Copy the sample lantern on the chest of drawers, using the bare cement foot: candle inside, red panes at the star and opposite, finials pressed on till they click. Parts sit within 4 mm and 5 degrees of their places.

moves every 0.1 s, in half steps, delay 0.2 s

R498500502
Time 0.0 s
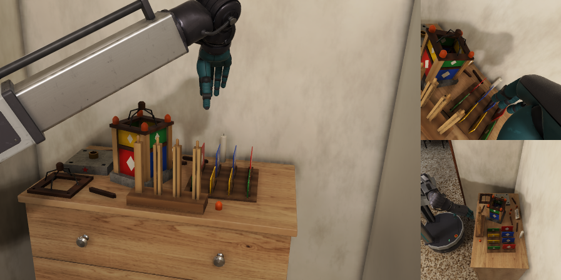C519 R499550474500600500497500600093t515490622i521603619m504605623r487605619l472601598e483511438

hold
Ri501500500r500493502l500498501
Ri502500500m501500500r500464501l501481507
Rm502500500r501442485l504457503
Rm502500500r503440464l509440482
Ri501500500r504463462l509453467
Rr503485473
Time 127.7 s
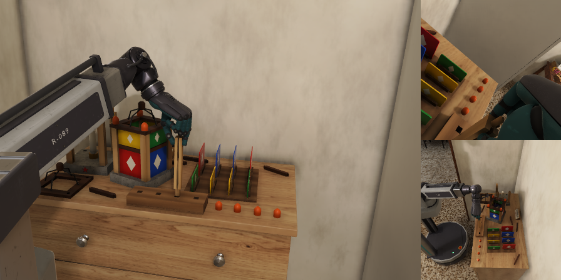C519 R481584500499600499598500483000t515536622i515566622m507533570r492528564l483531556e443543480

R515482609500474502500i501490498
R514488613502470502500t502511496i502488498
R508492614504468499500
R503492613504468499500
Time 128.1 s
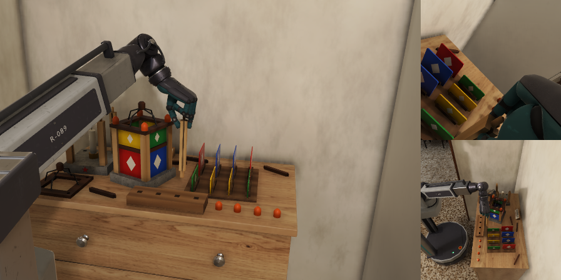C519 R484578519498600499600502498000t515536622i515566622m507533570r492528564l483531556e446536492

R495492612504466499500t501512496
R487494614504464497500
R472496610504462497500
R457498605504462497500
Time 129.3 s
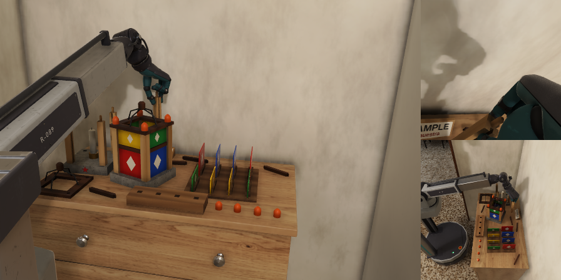C519 R456577578501600501573499568000t515536622i516566623m507533570r492528564l483531556e433534532

R393504541502468500500
R392504535502466500500
R390504523502466502500
R388504511500468500500
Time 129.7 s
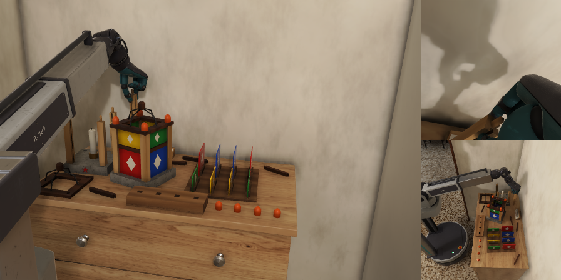C519 R436577587501600502558497582000t515536622i516566623m507533570r492528564l483531556e419535537

R391504494500468500500
R391504480498468500500
R397508469498470502500
R406514463498474502500
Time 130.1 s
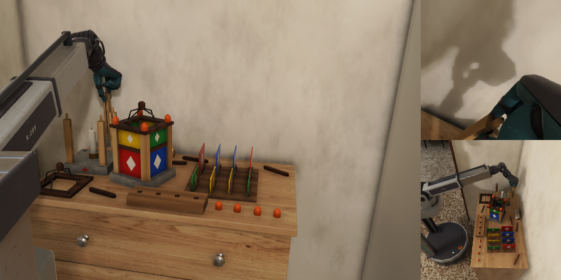C519 R410578589501600503534497594000t515536622i516566623m507533570r492528564l483531556e404535537

R438524472498482502500
R469532485
R491526495
R498510500500498500500
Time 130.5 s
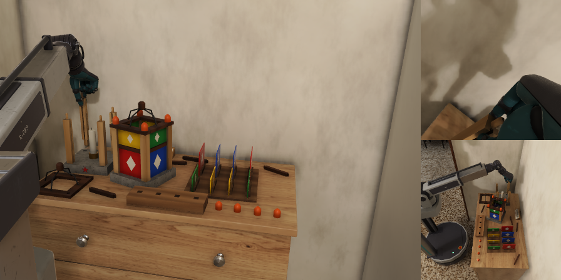C519 R393582583500600502518498598000t515536622i516566623m507533570r492528564l483531556e393538530

hold
hold
hold
hold
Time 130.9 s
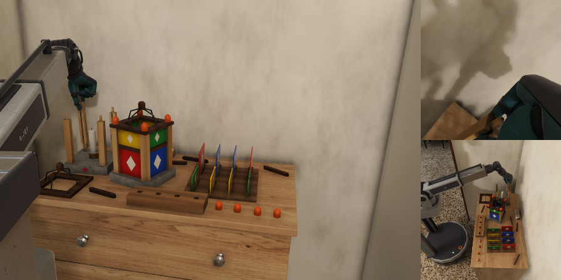C519 R392584583500600502517498598000t515536622i516566623m507533570r492528564l483531556e392541529

R504498499
hold
hold
R502500500
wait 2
R500500500500502500500
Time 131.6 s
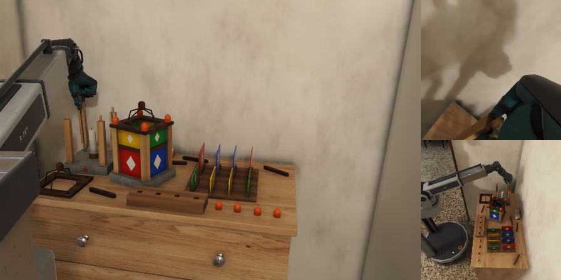C519 R393584582500600502517498598000t515536622i516566623m507533570r492528564l483531556e392541529

R498500498500504500500t502512495
R497502496500504500500
R498506498
R500510500
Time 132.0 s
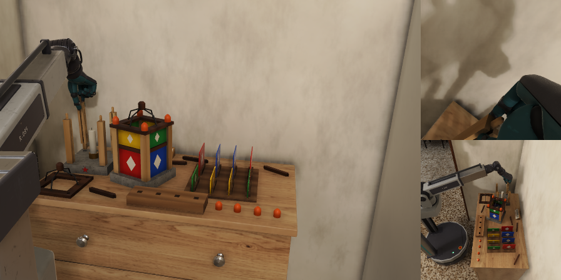C519 R392584582500600502519498598000t515536622i516566623m507533570r492528564l483531556e391541529

R502510502
R502510502
R502510502498500502500
R504510501
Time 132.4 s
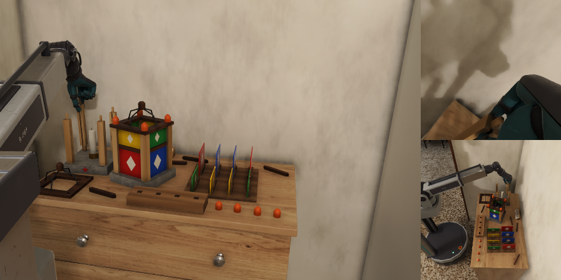C519 R392586582501600502520498598000t515536622i516566623m507533570r492528564l483531556e391542528

R505510503498500502500
R505510503
R505510503
R502510502
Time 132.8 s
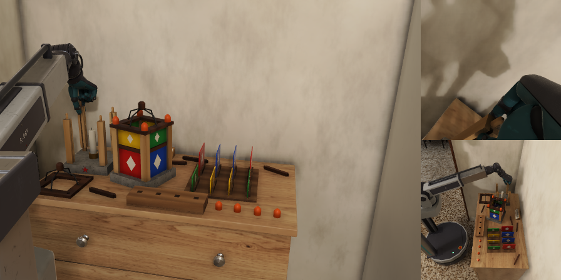C519 R392588582499600501520499598000t515536622i516566623m507533570r492528564l483531556e392544529

R502510502
R502510502
R502510500
R500508500
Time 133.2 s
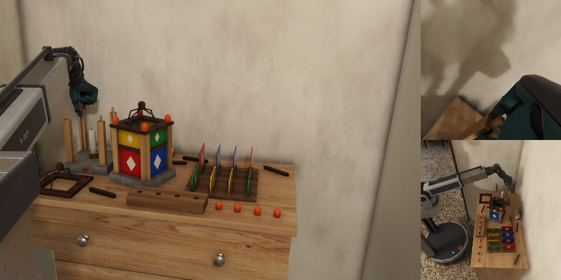C519 R393590582499600501520499598000t515536622i516566623m507533570r492528564l483531556e392546529

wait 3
R502502502t501506498i500493499
R502504502t500501500i500499500r500500499
Rt500499500i500501500r500500499
Rr499500500
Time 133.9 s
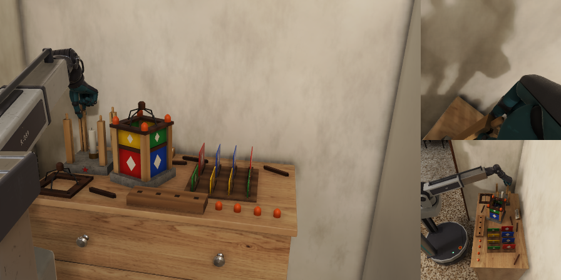C519 R393592582499600501520499598000t515536622i516566623m507533570r492528564l483531556e392547529

Rt500499500i500501500r499500500
Ri500501500r500500499
Rt500496500i500505500r500500499
Rt500491500i500506500m500501507r500501506l500500506
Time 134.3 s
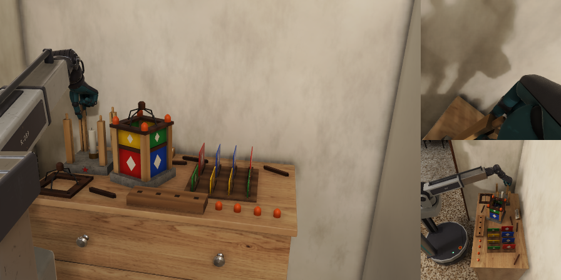C519 R393592582499600501520499598001t515534622i515568623m507533570r492528565l483531556e392547529

Ri500504500m500501506r500501507l500500505
Rt500496500i499499500m500502511r500501504l500501509
R502488500t500496500i499501500m500502506r500501503l500500504
R502468500t500496500m499503505r499502506l499501505
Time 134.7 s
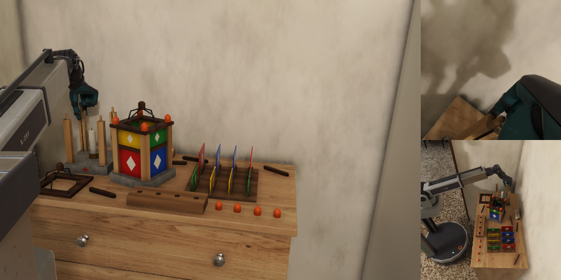C519 R393592582499600501520499598012t515526622i516573623m507533575r492529571l483531561e392547529

R502454500m499501503r499500504l499501504
R502448502i500499500m500501503r500501503
R509446503i500499500r500501502l500501504
R520446501500496502500m500501502
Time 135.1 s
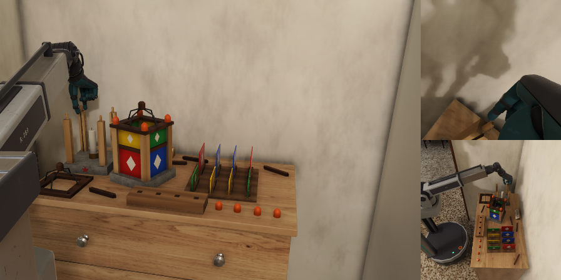C519 R393585582499600501520499598017t515522622i515574623m506536582r491530576l482532567e392542529

R551458499500488502500m500500502l501500502
R585478499502478502500
R608492502502472502500m500500502
R614500503503472504500
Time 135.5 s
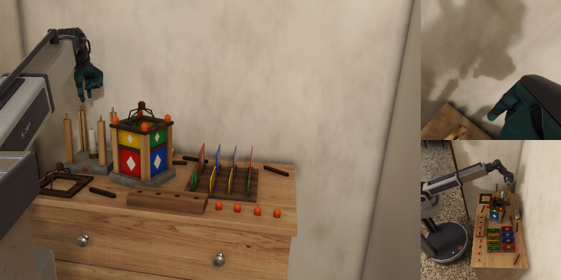C519 R400575582498600501514499599018t515522622i515573623m507536585r491532578l482532570e398533529

R614508505505472503500
R612514503504472501500
R610520501504472501500
R609526499504472501500
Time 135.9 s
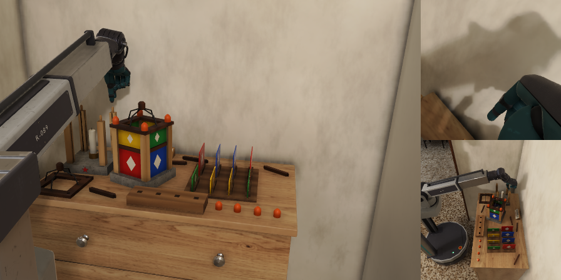C519 R423576583496600503492496600018t515522622i515573623m507536586r491532578l482532570e423534530

R609536495504472501500
R604540490506474501500
R601544483506474501500
R598550477506472499500
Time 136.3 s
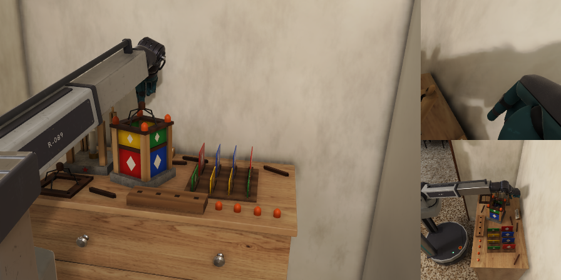C519 R446582582494600506472493596018t515522622i515573623m507536586r491532578l482532570e449539531

R591556474506472499500
R589562472506472499500
R573574477504476499500
R554590485504480497500
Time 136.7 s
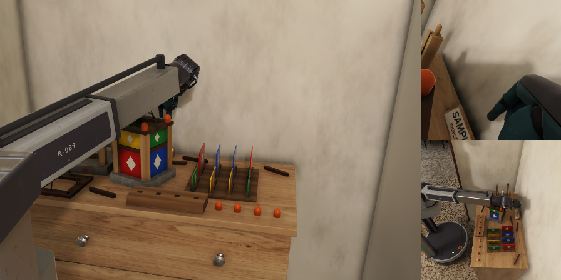C519 R467593577492599510453488587018t515522622i515573623m507536586r491532578l482532570e472549529

R533600492504486497500
R518600497502492498500
R508584499
R502562500
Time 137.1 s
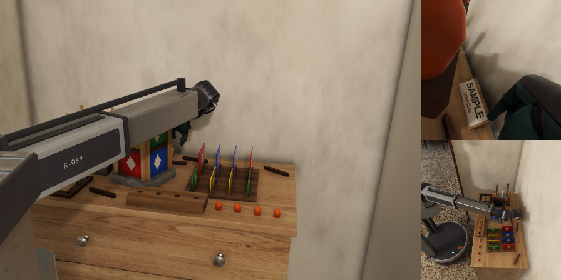C519 R476610574492599512442486580018t515522622i515573623m507536586r491532578l482532570e486566528

R500534500
R498512500500500500500
hold
hold
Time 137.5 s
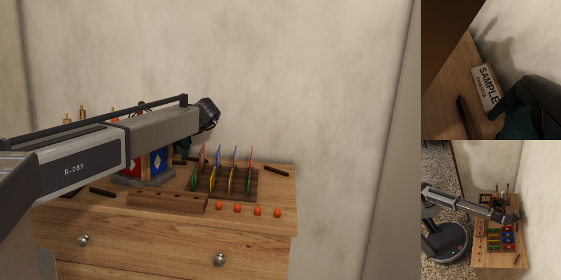C519 R478624574492599512441486579018t515522622i515573623m507536586r491532578l482532570e487577528

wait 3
R498500502
hold
hold
R500512500
R500524500
R500530502
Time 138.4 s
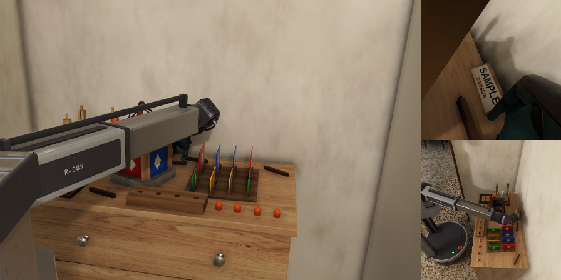C519 R477624574492599512441486579018t515522622i515573623m507536586r491532578l482532570e487578528

R500528502
R498518500
R498506500
hold
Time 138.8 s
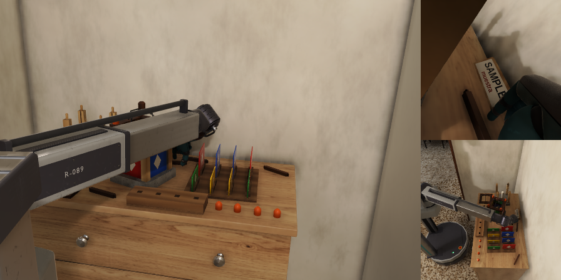C519 R477629574492599512441486579018t515522622i515573623m507536586r491532578l482532570e487583528

hold
Rt501502501i500495500
Rt501504501i500494500
Rt501504500i500493499
Rt501505500i501494499
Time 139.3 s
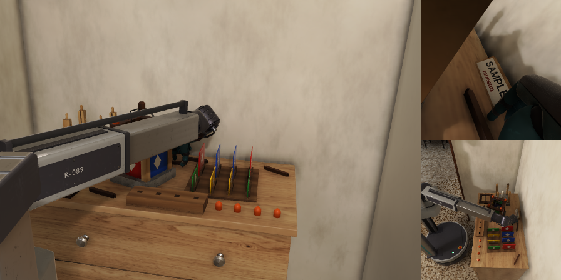C519 R477629574492599511441486579016t514523622i515572623m507536586r491532578l482532570e487583528

Rt501506500
Ri500501500
Rt501505500
Rt500505500
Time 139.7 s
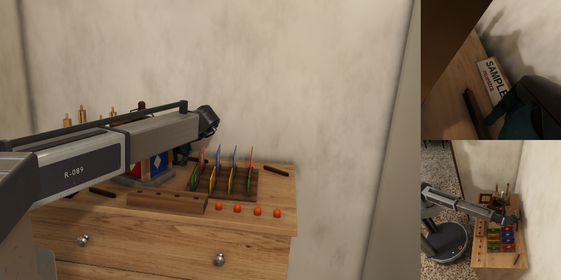C519 R477629574492599511441486579008t515527622i516564622m507536586r491532578l482532570e487583528

Rt500505500
Rt500505500i500502501
Rt500505500i499505501
Rt500505500
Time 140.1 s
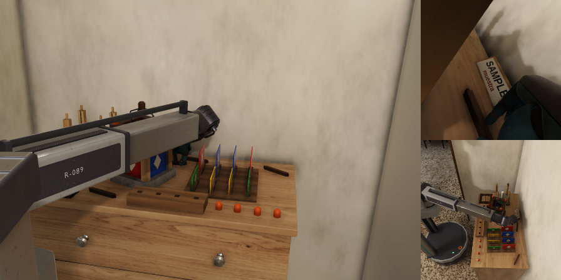C519 R477629574492599511441486579004t515532622i515566622m507536587r491532578l482532570e487583528

Rt500504500i500503500
Rt500504500
Rt500504500
R500502502t500504500
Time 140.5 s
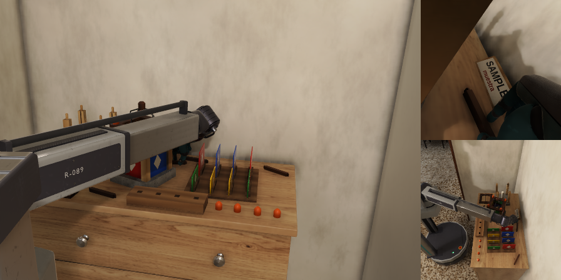C519 R477630574492599511441486579001t515537622i515571623m507536587r491532578l482532570e487583528

Rt500504500
Rt500505500
Rt500503498i500492499
Rt500508496i501487498m500498497r500499497l501500498
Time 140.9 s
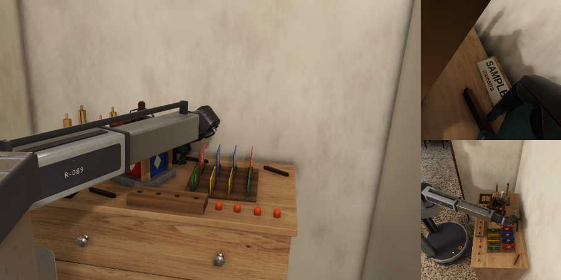C519 R477630574492599511441486579000t515540623i515571623m506537587r491532578l482532570e487583528

Rt501513494i502483497m500498496r500499496l501499496
Ri502488498m500498496r500499496l502499496
Rm500498496r500499496l502499496
Rm500498496r500499496l502500496
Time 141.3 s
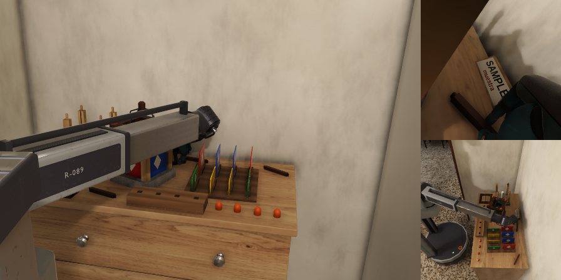C519 R477630574492599511441486579000t516541622i515564622m506536586r491531576l482532568e487583528

Ri501491498m500498496r500499496l501499496
Rm500498496r500499496l501499496
Rm500498496r500499496l500500497
R500490500
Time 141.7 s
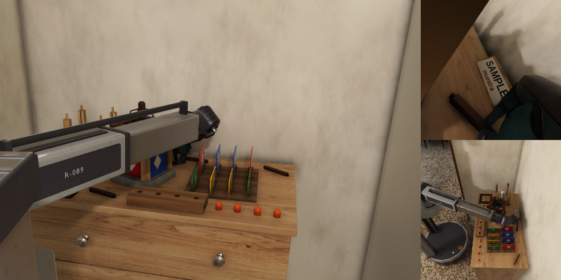C519 R477630574492599512441486579000t516541622i516563622m506536583r492530572l484531562e487583528

R500472500m501499496r500499496l500500498
R504444499500502500500
R510418496498506500500m501499496r500500496l500501498
R522408488498514500500
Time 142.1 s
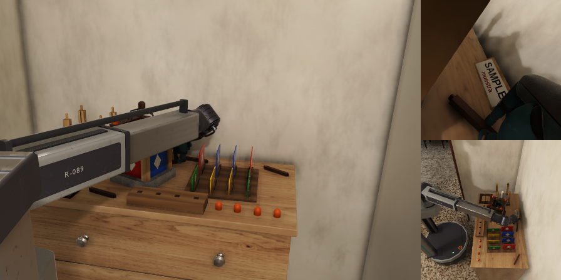C519 R477627574492599512441486579000t515541622i516563622m506535581r492529568l483530559e487581528

R537408481498522500500t502513494m500499496r500500497
R547420476498528500500
R554436470496534501500m500499496r500500497
R558454470496536499500t502512495m500499496
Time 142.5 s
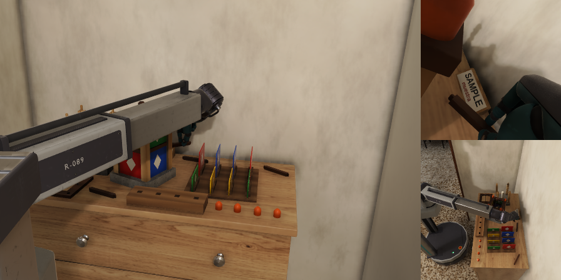C519 R482609572493599511449487585000t515541622i516563622m507535578r492529565l483531556e489565524

R558466470498536498500
R558474470498534498500m500499496
R557480468498536498500
R558486470498536498500m500499497
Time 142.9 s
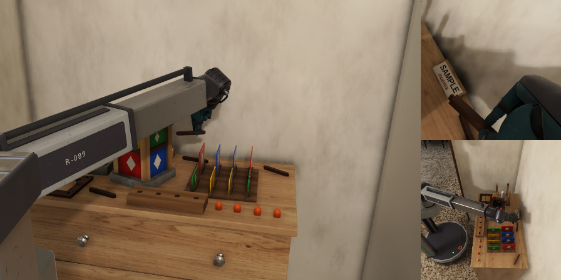C519 R494598565496599510472489595000t516541622i516563622m507534574r492528564l483531556e492555515

R558490470498536498500
R556494470500534498500
R556494470500534498500
R556494470500536498500
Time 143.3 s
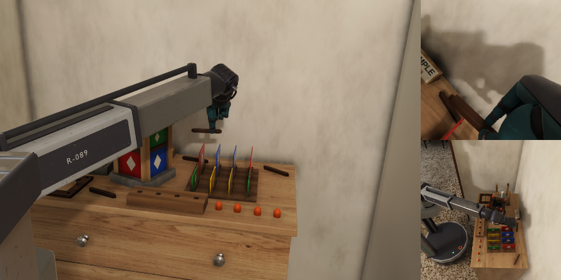C519 R507595558499600509498491600000t516541622i516563622m507533571r492528564l483531556e496551507

R556494470500536498500
R556496470500536498500
R558496470500536498500
R558496470500536498500
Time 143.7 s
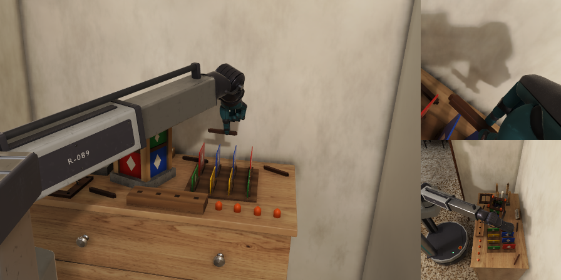C519 R518594552501600509521491597000t516541622i516563622m507533571r492528564l483531556e498550501

R556498472500534498500
R556502470500536498500
R556508470500536498500
R556514470500536498500
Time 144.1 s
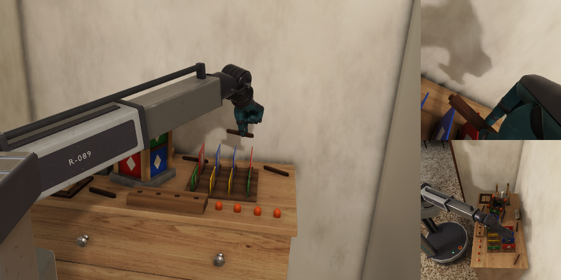C519 R532592545504600509548490587000t516541622i516563622m507533571r492528564l483531556e502550497

R558522472500536498500
R556536472502534498500
R556554470501534496500
R550572473502532498500
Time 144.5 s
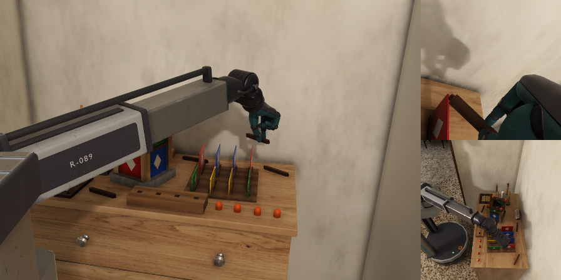C519 R545595538507599508569490571000t516541622i516563622m507533571r492528564l483531556e506552495

R543588478500528498500
R530600485500520498500
R517602491500512498500
R507590495500506498500
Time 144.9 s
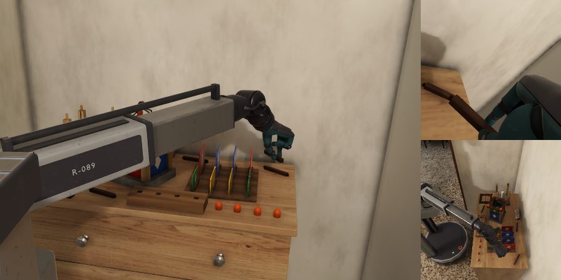C519 R556609532510599507584488553000t516541622i516563622m507533571r492528564l483531556e511565494

R502568500
R498540500
R498518502
hold
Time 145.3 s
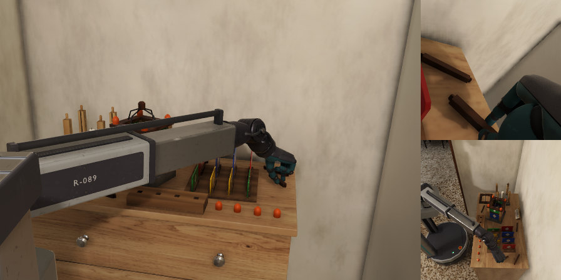C519 R559628530511599507587487548000t516541622i516563622m507533571r492528564l483531556e512581494

hold
Rt503511496
Rt501506498i500496499r500500499
Rt500501500i500501500r500500501l501500500
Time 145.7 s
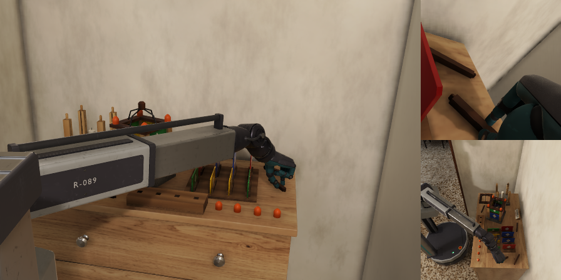C519 R559630530511599507587487548000t516541622i516563622m507533571r492528564l483531556e512583494

Rt500500499r499500500l500500499
Rt500499500r500500499l499500500
Ri500501500r500500499l500500501
R498500500500502500500t500498500m500500501r500500501
